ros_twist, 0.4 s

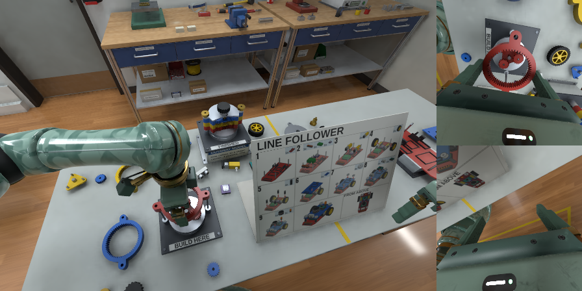R 298 -496 115, -11 0 -99, 1 -100 0, 110. L 335 91 132, 0 0 -100, 98 20 0, 103. Base. Head 0 50. Camera 144 0 567, 64 0 -77, 0 -100 0

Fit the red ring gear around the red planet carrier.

right_twist: {linear: {x: 0.000, y: 0.000, z: 0.000}, angular: {x: 0.00, y: 0.00, z: 0.00}}
right_gripper: {position: 0.110}
left_twist: {linear: {x: 0.000, y: 0.002, z: -0.009}, angular: {x: 0.00, y: 0.00, z: 0.00}}
left_gripper: {position: 0.093}
cmd_vel: {linear: {x: 0.000, y: 0.000}, angular: {z: 0.000}}
head: {pan: 0.00, tilt: 0.00}
